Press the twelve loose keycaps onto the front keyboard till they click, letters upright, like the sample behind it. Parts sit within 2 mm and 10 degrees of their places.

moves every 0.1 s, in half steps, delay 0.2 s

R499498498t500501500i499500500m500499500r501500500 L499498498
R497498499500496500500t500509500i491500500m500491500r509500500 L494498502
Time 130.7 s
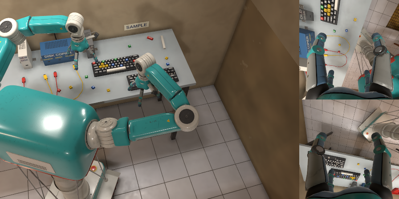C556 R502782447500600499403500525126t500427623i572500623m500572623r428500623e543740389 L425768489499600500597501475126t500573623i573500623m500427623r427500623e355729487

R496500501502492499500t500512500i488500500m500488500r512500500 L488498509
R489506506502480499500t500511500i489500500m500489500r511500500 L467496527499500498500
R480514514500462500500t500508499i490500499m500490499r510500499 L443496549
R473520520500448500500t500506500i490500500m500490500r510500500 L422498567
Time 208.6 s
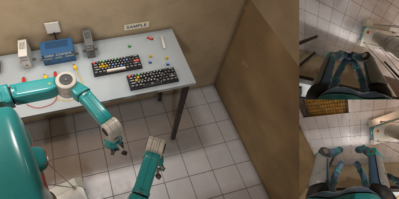C556 R516814369500600500417500556044t500471623i529500624m500529623r471500623e486769302 L470824395500600500489500401011t500511623i512500622m500487622r487500622e415763442

Lt500495497i497499499m499506498r504499498 B552473523
B558474523
B562476523
B564477523
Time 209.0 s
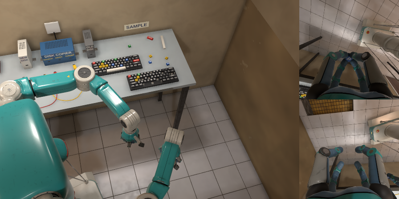C556 R536815380500600500417500556044t500471623i529500624m500529623r471500623e504769313 L490824406500600500489500401011t500511623i512500622m500487623r487500622e434763452

B565478523
B567479523
B565480523
B563482523
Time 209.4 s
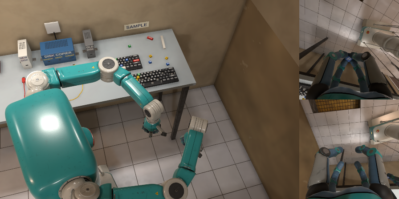C556 R562814394500600500417500556044t500471623i529500624m500529623r471500623e530769327 L516823420500600500489500401011t500511622i513500623m500487623r487500622e459763466

B560483523
B556484523
L498498501 B550484523
Lt500496498i496499498m499506497r504499498 B544485524
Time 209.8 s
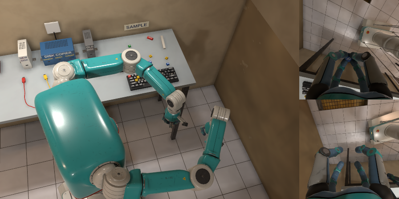C556 R586814408500600500417500556044t500471623i529500624m500529623r471500623e555769340 L541824433500600500489500401011t500511622i513500623m500487623r487500622e485762480

B536486524
B528486524
B520487524
B511487524
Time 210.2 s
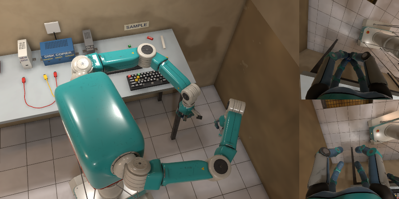C556 R603815417500600500417500556044t500471623i529500624m500529623r471500623e573769350 L557824443500600500488500401011t500511622i512500622m500487623r487500622e503763490

hold
hold
hold
hold
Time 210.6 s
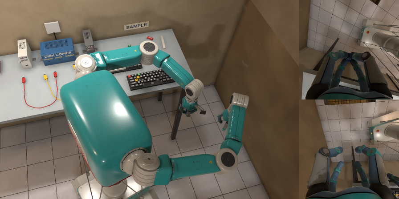C556 R607815425500600500415500552044t500471623i529500624m500529623r471500623e581769357 L560824449500600500493500400011t500511622i512500622m500487623r487500622e505763494

hold
hold
L497496499
hold
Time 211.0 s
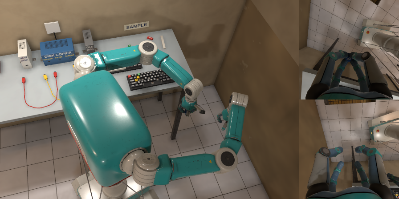C556 R606815425500600500415500552044t500471623i529500624m500529623r471500623e581769358 L560824449500600500493500400011t500511622i512500622m500487623r487500622e504763494

hold
L497498503500494500500 B500500500
L493498511500484500500
L489498528500464500500
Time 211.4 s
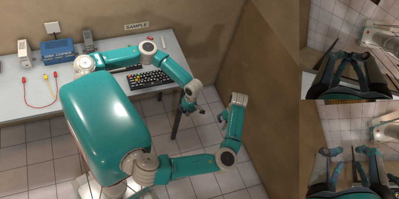C556 R606815425500600500415500552044t500471623i529500624m500529623r471500623e581769358 L560824449500600500493500400011t500511622i512500622m500487623r487500622e504763494

L481496541500444500500
L476494551500430500500
L476498558500424500500i496499498m499507496r504499498
L476498558500420500500
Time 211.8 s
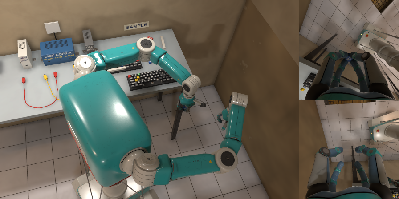C556 R606814425500600500415500552044t500471623i529500624m500529623r471500623e581769358 L557824456500600500525500403011t500511622i512500622m500487623r487500622e502763500

L475496558500420500500i497499498r504499498
L475496558500420500500
L475498558501420502500i497499498m499506497r504499498
L476498556501420502500
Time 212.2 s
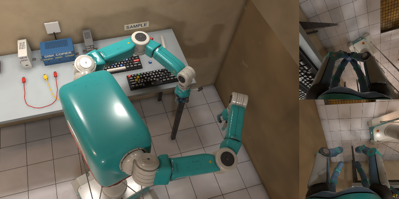C556 R606815425500600500415500552044t500471623i529500624m500529623r471500623e581769358 L552824469500600500575500434011t500511622i512500622m500487622r487500622e495762510

L475498558500418500500
L475496558500420500500
L475496558500420500500i497499499m499506497r504499498
L474498556498420501500
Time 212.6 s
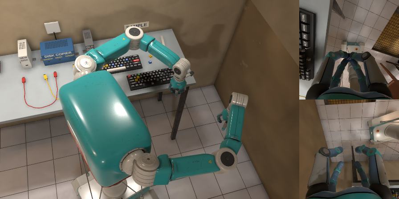C556 R606815425500600500415500552044t500471623i529500624m500529623r471500623e581769358 L547824482500600500599500490011t500511622i513500622m500487622r487500622e487763519

L476498558500420500500
L476496558500420500500
L475496558500420500500
L475498558500420500500
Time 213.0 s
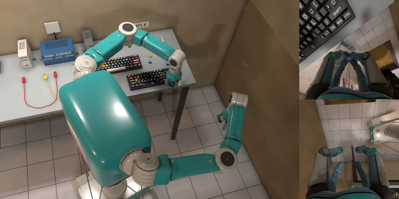C556 R606815425500600500415500552044t500471623i529500624m500529623r471500623e581769358 L542824495500600500588500548011t500511622i513500622m500487622r487500622e478762526

L475498558500420500500
L476496558498420501500
L476496558498422501500
L476498556501424502500
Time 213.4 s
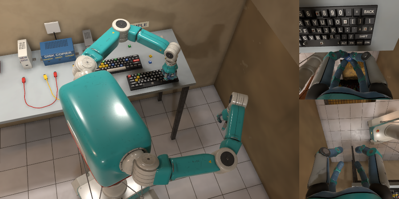C556 R606815425500600500415500552044t500471623i529500624m500529623r471500623e581769358 L537824508500600500544500590011t500511622i513500622m500487622r487500622e470762531

L477498553501428502500
L482498543500440500500
L486500531500456500500
L492508518500474500500
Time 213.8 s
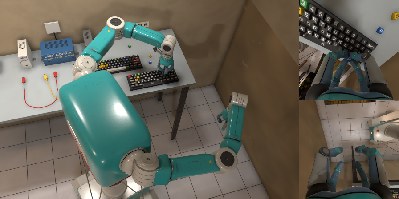C556 R606815425500600500415500552044t500471623i529500624m500529623r471500623e581769358 L532824520500600500490500600011t500511622i513500622m500487622r487500622e463762535

L495518508500488500500
L499528503502496499500
L500530500
L499520498500500500500
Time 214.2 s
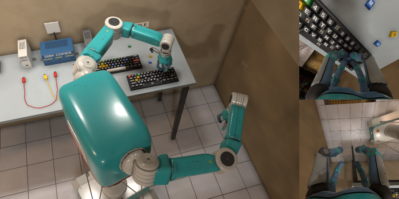C556 R606815425500600500415500552044t500471623i529500624m500529623r471500623e581769358 L530827524500600500473500596011t500511622i513500622m500487622r487500622e460763536

L497510499
hold
hold
hold
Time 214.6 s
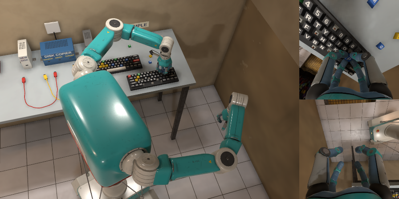C556 R606815425500600500415500552044t500471623i529500624m500529623r471500623e581769358 L530831524500600500473500596011t500511622i513500622m500487622r487500622e460765535

L495500504
L492504507500502500500
L494508507
L496508501
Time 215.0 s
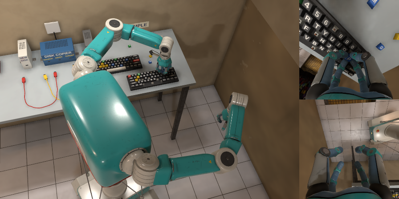C556 R606815425500600500415500552044t500471623i529500624m500529623r471500623e581769358 L530832524500600500473500596011t500511622i513500622m500487622r487500622e460766536

L497504499
L499500498
hold
hold
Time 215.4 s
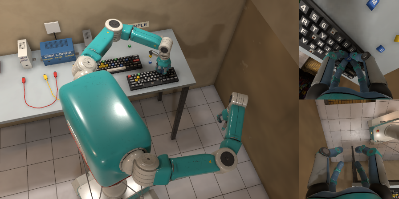C556 R606815425500600500415500552044t500471623i529500624m500529623r471500623e581769358 L529833525500600500474500596011t500511622i513500622m500487622r487500622e460766536

Lt500498499i498499499m500503498r502499499
Lt500501500i499500500m500501500r501500500
Lt500502500i502500500m500499500r498500500
Lt500502500i503500500m500498500r498500500
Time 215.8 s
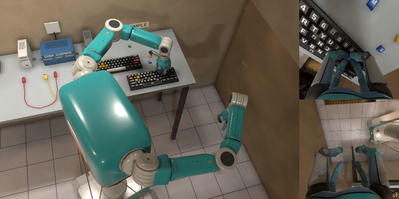C556 R606815425500600500415500552044t500471623i529500624m500529623r471500623e581769358 L529833525500600500474499596011t500511622i513500622m500486622r487500622e460766536

Lt500502500
hold
hold
Lr498500500
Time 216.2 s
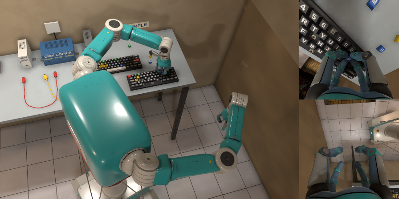C556 R606815425500600500415500552044t500471623i529500624m500529623r471500623e581769358 L530834525500600500474500596014t500513622i514500622m500485622r486500622e460766536

Lt500502501m500498500
hold
Li502500501m500498501
Lm500500501
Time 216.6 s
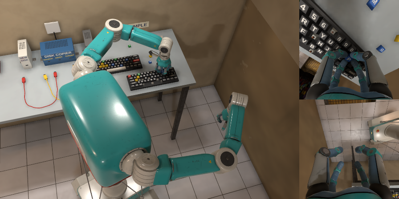C556 R606815425500600500415500552044t500471623i529500624m500529623r471500623e581769358 L530834525500600500474500596015t500513622i515500622m500485622r485500622e460766536

Lm500501500r500500501
Lt500502501m500501500r501500500
Lm500501500
Lt500502501
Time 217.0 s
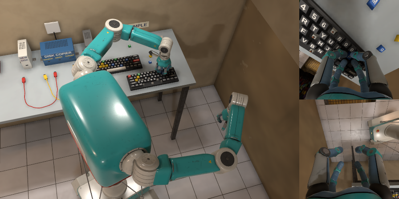C556 R606815425500600500415500552044t500471623i529500624m500529623r471500623e581769358 L530834525500600500474500596016t500514622i515500622m500484622r484500622e460766536

Lr501500500
hold
L498498501t500498501i498500501m500503501r503500501
L500492500t500497501i497500501
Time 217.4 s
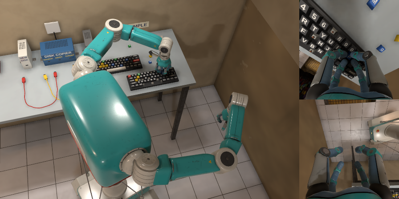C556 R606815425500600500415500552044t500471623i529500624m500529623r471500623e581769358 L530834525500600500474500596015t500514622i515500622m500485622r485500622e460766536

L500490500m500504501r503500501
Lt500495500i495500500m500505500r505500500
L499494498t500495500i495500500m500505500r505500500
Lt500495500i495500500m500506500r506500500
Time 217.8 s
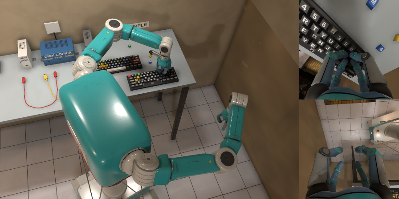C556 R606815425500600500415500552044t500471623i529500624m500529623r471500623e581769358 L530833525500600500474500596009t500511623i513500623m500488623r488500623e460766536

Lt500495500i495500500m500506500r505500500
L499500498t500495500i494500500m500506500r506500500
L497504499i493500499m500505499r506500499
L498512501t500494497i492500496m500509495r509500495
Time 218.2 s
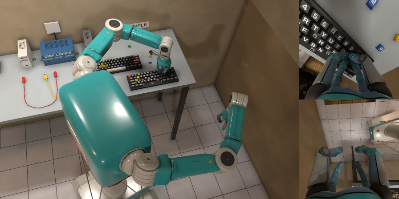C556 R606815425500600500415500552044t500471623i529500624m500529623r471500623e581769358 L530832525500600500474500596001t500507624i509500624m500493625r491500625e460766536

L498516501t500492496i490500494m500511494r512500494
L498522501t500482489i475500483m500527484r526500483
L498526501t500475482i467500473m500536473r534500472
L498528501t500474481i466500472m500536471r534500471
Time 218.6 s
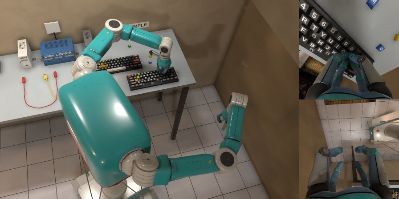C556 R606814425500600500415500552044t500471623i529500624m500529623r471500623e581769358 L530833525500600500474500596000t500506625i508500624m500493625r493500625e460766536

L498530501m500536471
Lr534500471
hold
hold
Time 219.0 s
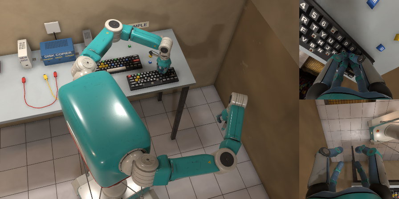C556 R606814425500600500415500552044t500471623i529500624m500529623r471500623e581769358 L530833525501600500474500596000t500506625i508500624m500494625r493500625e460767535

L498514501t500477483i469500475m500533474r531500474
L499500503t500493492i486500488m500515488r514500488
L498486505500502500500t500514498i510500497m500489497r489500497
L500474511502508499500t500522499i521500499m500478498r478500499
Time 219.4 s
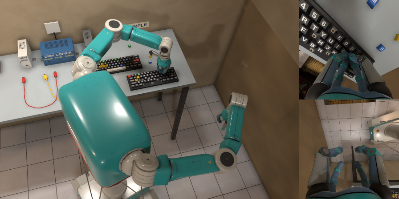C556 R606815425500600500415500552044t500471623i529500624m500529623r471500623e581769358 L530833525500600500474500596000t500506625i508500624m500494625r493500625e460767536

L503476525502518499500
L508490538500526500500
L511496547500532500500r493500500
L512496551500536500500
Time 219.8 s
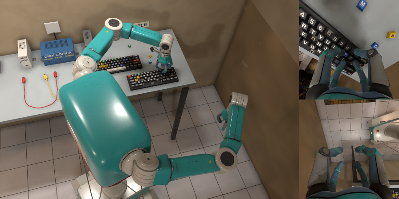C556 R606814425500600500415500552044t500471623i529500624m500529623r471500623e581769358 L531830529500600500483500599036t500526623i525500623m500476623r476500623e460765536

L510496552501536497500t500501500
L510498552501536497500m500499500
L511498553500538500500
L511496553500538500500
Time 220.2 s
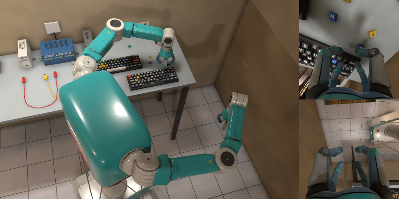C556 R606814425500600500415500552044t500471623i529500624m500529623r471500623e581769358 L533830540500600500509500600043t500528623i529500623m500472623r471500623e462765535

L512498551502536499500
L511498547502532499500
L508498538502528499500
L506496528502522499500
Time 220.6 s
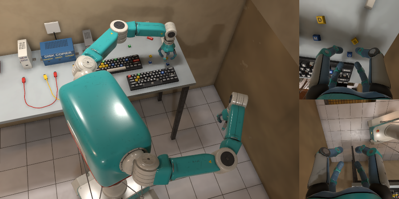C556 R606814425500600500415500552044t500471623i529500624m500529623r471500623e581769358 L536830552500600500536500593044t500529623i529500623m500471623r471500623e467766533

L502496518502512499500
L500498506500506500500
L499498503
hold
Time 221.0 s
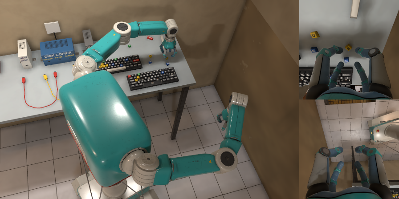C556 R606815425500600500415500552044t500471623i529500624m500529623r471500623e581769358 L538830557500600500548500588044t500529623i529500623m500471623r471500623e471766530

hold
hold
hold
L493514505t500492500i491500500m500509500r508500500
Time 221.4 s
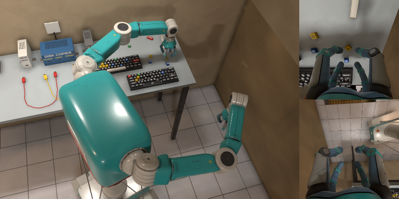C556 R606815425500600500415500552044t500471623i529500624m500529623r471500623e581769358 L538830557500600500549500587044t500529623i529500623m500471623r471500623e472766530

L490532508500502500500t500488500i488500500m500512500r512500500
L491542505500504500500t500488500i487500500m500512500r512500500
L496540501t500489500i489500500m500511500r512500500
L497530499t500496499i493500498m500507498r506500498
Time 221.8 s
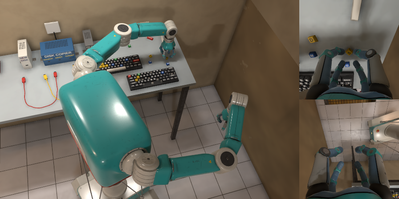C556 R606815425500600500415500552044t500471623i529500624m500529623r471500623e581769358 L537835559500600500550500587028t500520623i521500624m500479624r478500623e472768530

L500514500t500497500i496500500m500504500r503500500
Lt500498499i496500498m500504498r503500498
Lt500495498i493500497m500507497r507500497
L499502498
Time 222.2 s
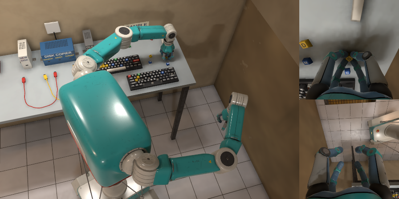C556 R606814425500600500415500552044t500471623i529500624m500529623r471500623e581769358 L536840559500600500550500587013t500513623i513500623m500487623r486500623e473771528

Lr506500498
Lr505500498
hold
hold
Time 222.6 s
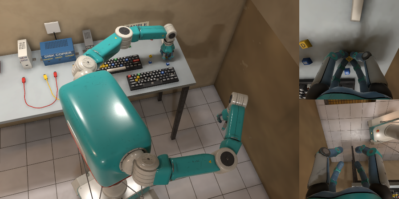C556 R606815425500600500415500552044t500471623i529500624m500529623r471500623e581769358 L537840559500600500550500586011t500512622i512500622m500488622r487500622e473771528

L497480499
L497460497
L492446490499504498500
L482450479500508500500
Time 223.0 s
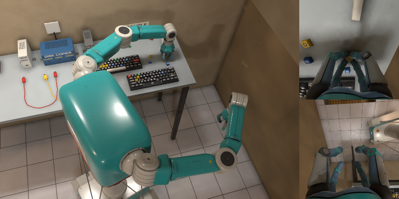C556 R606815425500600500415500552044t500471623i529500624m500529623r471500623e581769358 L536838559500600500550500586011t500512622i512500622m500488622r487500622e472771529

L463468458500518500500
L444486433500530500500
L426494414500540500500
L418496404500544500500
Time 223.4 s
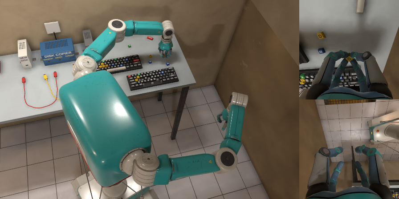C556 R606815425500600500415500552044t500471623i529500624m500529623r471500623e581769358 L531830552500600500559500581011t500512622i512500622m500488622r487500622e464765534

L416498399500546500500
L418498398500546500500
L418498400498544501500
L423498407498542501500e450484503
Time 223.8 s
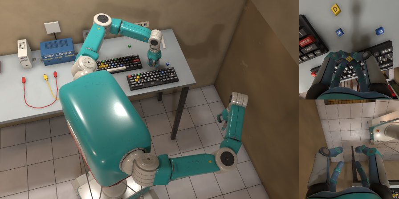C556 R606815425500600500415500552044t500471623i529500624m500529623r471500623e581769358 L513830532500600501582499557011t500512622i512500622m500488622r487500622e445762540

L436498424498536501500e467482502
L451498441500528500500
L470502464498516501500
L486502484498508501500
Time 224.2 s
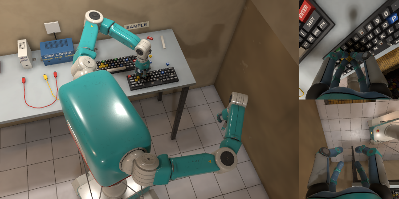C556 R606815425500600500415500552044t500471623i529500624m500529623r471500623e581768358 L498830514500600500595499532011t500512622i512500622m500488622r487500622e434758541

L493508494
L497510497
L499508498
L500504500
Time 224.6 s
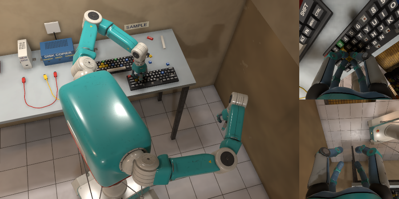C556 R606814425500600500415500552044t500471623i529500624m500529623r471500623e581769358 L495831511500600500597500526011t500512622i512500622m500488622r487500622e432758541

hold
hold
L501502497t500497499i496500498m500504498r504500499
L501504497t500499499i498500499m500502499r501500499
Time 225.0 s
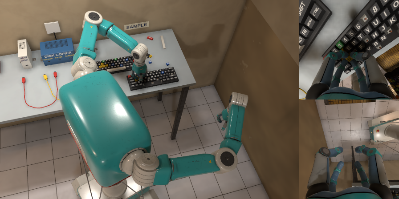C556 R606815425500600500415500552044t500471623i529500624m500529623r471500623e581769358 L495833511500600500597500526011t500512622i512500622m500488622r487500622e433759541

L501502497t500501500i501500500m500499500r499500500
Lt500502500i502500500m500498500r498500500
Lt500502500i502500500m500498500r498500500
Li502500500
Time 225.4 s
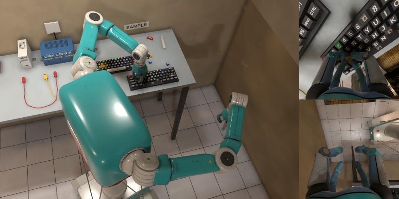C556 R606815425500600500415500552044t500471623i529500624m500529623r471500623e581769358 L496833510500600500597500526013t500513623i512500622m500487623r486500622e433760541

hold
Lm500498500
Lr498500500
Li502500501m500499500
